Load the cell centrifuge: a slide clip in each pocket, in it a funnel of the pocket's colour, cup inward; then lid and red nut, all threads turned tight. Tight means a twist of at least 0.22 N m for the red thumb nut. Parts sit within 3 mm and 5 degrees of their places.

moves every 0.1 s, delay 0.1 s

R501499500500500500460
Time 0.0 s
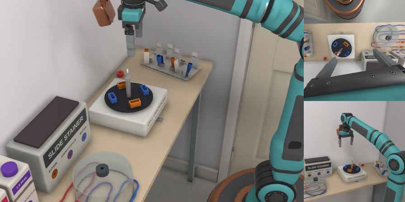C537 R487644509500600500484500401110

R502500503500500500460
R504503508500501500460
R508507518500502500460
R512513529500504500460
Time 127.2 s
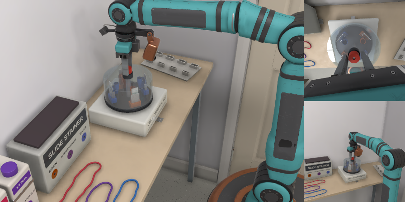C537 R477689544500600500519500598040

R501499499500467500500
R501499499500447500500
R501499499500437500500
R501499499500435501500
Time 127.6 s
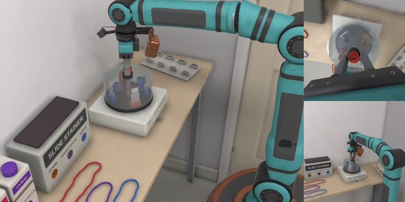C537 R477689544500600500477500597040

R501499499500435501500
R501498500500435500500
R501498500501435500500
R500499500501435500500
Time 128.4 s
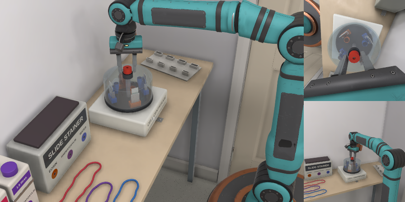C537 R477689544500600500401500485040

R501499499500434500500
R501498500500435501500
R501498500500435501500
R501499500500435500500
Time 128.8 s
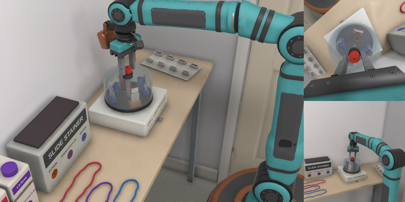C537 R477689544500600500443500418040

R501499499500435500500
R501499499500435500500
R501499499500435500500
R501499500500435500500
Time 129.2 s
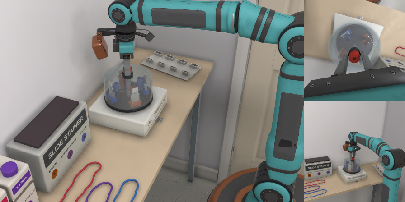C537 R477689544500600500518500402040

R501499500500435500500
R501499500500435500500
R501498499500435500500
R501499499500442500500
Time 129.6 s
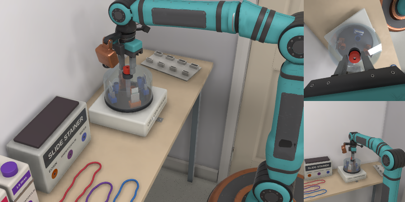C537 R477689544500600500583500444040

R501499499500456500500
R501500500500473500500
hold
R501499499500496500500
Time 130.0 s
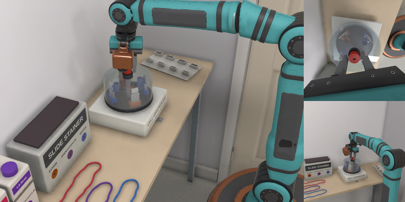C537 R477689544499600500600501502040

R501499499
R501499499500500500460
hold
hold
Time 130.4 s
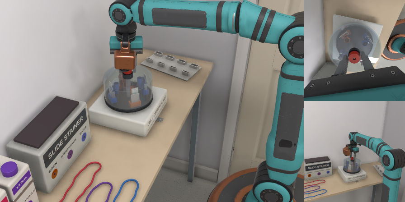C537 R477689544500600500600500504029

hold
R501499500500512500500
R501499500500534500500
R501499500500554500500
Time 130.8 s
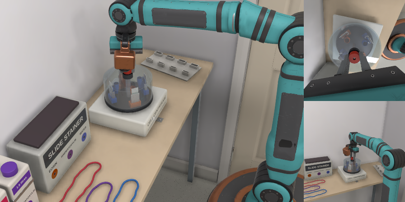C537 R477689544499600500600501496029

R501499500500564500500
R501499500499567500500
R501499500499567500500
R500499500499567500500
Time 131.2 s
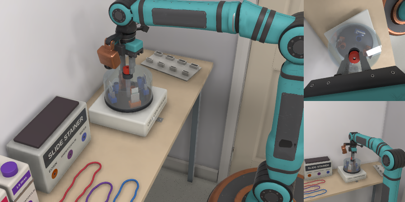C537 R477690544500600500569500428029

R500499500500567500500
R500499500500567500500
R500499500500567500500
R500499500499567500500
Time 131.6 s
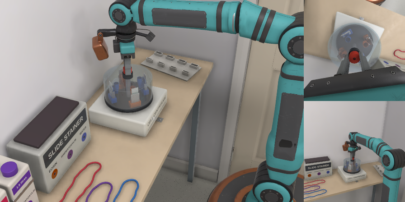C537 R477690544500600500505500400029

R500499500499567500500
R500498500499567500500
R500498500499567500500
R500498500499567501500
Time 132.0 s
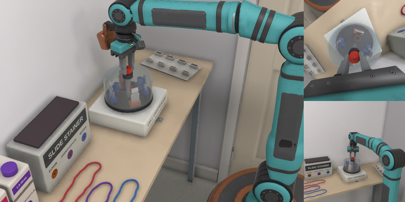C537 R477690544500600501430501428029

R500498500500567501500
R501498500500567501500
R501498500500568501500
R501498500500568501500
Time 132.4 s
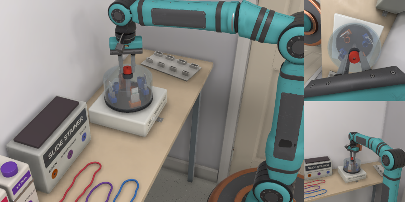C537 R477690544501600500401501513029

R501498500500567501500
R501498500500567501500
R501498500500567501500
R501498500501567501500
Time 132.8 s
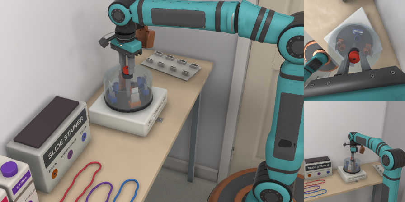C537 R477690544501600500434501575029

R501498500501567500500
R501498500501555500500
R501498500501533500500
hold
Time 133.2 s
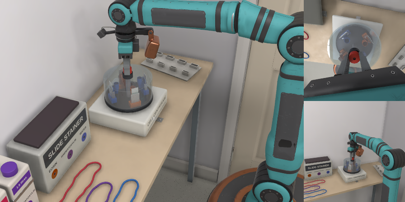C537 R477690544500600499513501599029

R501498500501503500500
hold
hold
R501498500501500500510
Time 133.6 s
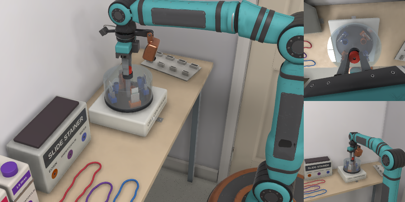C537 R477690544500600499519501598029

hold
hold
hold
R501499499500488500500
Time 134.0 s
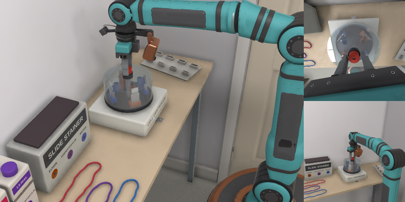C537 R477689544500600500519500598039

R501499499500467500500
R501499500500449500500
R501499500500439501500
R501499500500437501500
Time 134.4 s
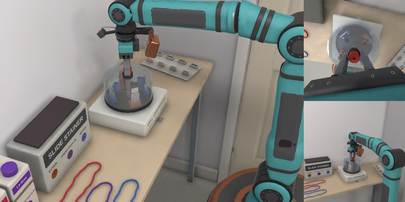C537 R477689544500600500487500599039

R501499499500436501500
R501499499501436500500
R501499499501436500500
R501498499501436500500
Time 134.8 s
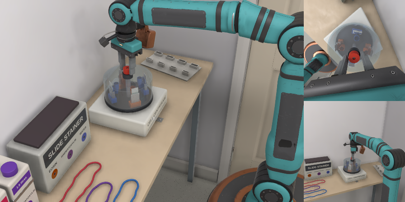C537 R477690544500600500416500554039

R501498499500436500500
R501499499500436500500
R501499500500436500500
R501499500500436501500
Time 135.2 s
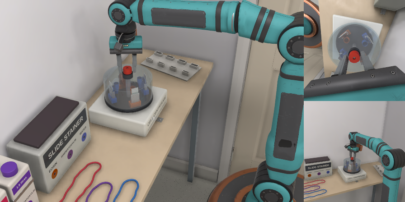C537 R477690544501600500402500478039

R501499500500436501500
R501499499500436501500
R501499499500436500500
R501498499500436500500
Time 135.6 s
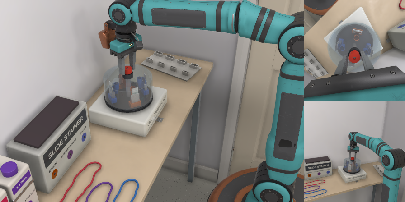C537 R477690544500600500446500416039

R501498500500437500500
R501499500500437500500
R501499499500436500500
R501499499500436500500
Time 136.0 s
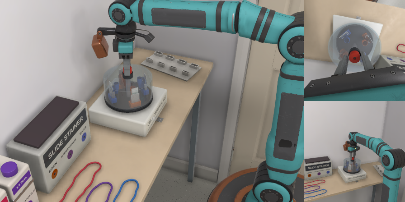C537 R477689544500600500521500402039

R501499499500436500500
R501499500500436500500
R501499500500436500500
R501499500500436500500
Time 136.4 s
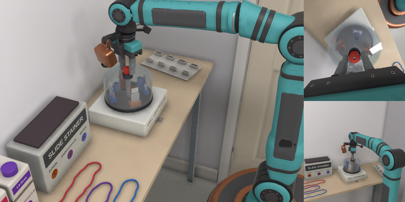C537 R477690544500600500584500446039

R501499499500436500500
R500499499500444500500
R500499499500457500500
R501499500500474500500
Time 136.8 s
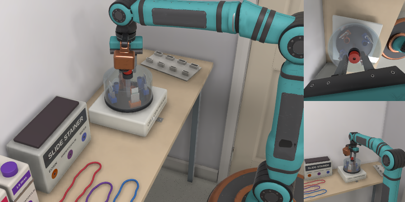C537 R477690544499600500599500516039

R501499500500487500500
hold
R501499499
R501499499500500500461
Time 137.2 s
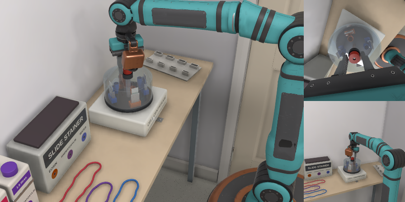C537 R477690544500600500594500533039

hold
hold
hold
hold
hold
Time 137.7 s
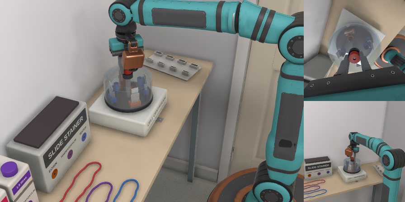C537 R477690544500600500594500533030

R501499499500512500500
R501499499500532500500
R501499499500551500500
R501499499500560500500
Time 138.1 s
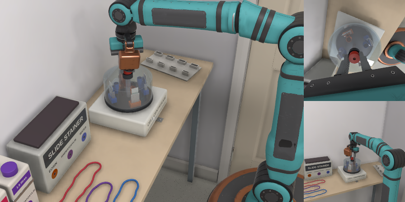C537 R477690544500600500599500511030

R501499499500562500500
R501499499500563500500
R501499499500563500500
R500499499500563500500
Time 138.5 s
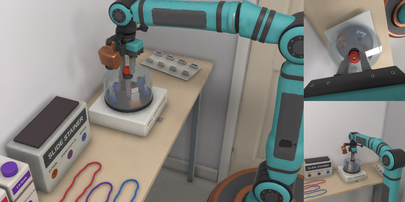C537 R477690544500600500580500440030

R500499500499563500500
R500499500499563500500
R500499500499563500500
R500499500499563500500
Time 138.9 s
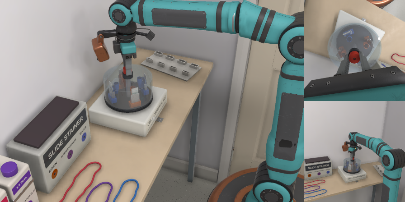C537 R477690544500600500506500400030

R500499500500563500500
R500499500500563500500
R500499500500562501500
R500499500500562501500
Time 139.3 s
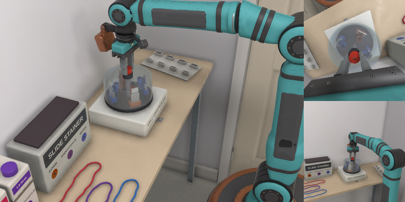C537 R477690544500600500442501419030

R500499500500563501500
R500498500500563501500
R500498501500563501500
R500498501500563501500
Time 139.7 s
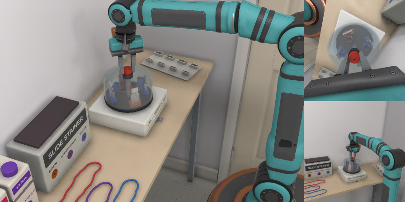C537 R477690544501600500402501482030

R501498501500563501500
R501498501500563501500
R501498501500563501500
R501498501500563500500
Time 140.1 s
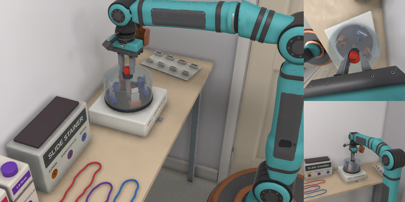C537 R477690544500600500422500563030

R501498501501551500500
R501498500501531500500
hold
hold
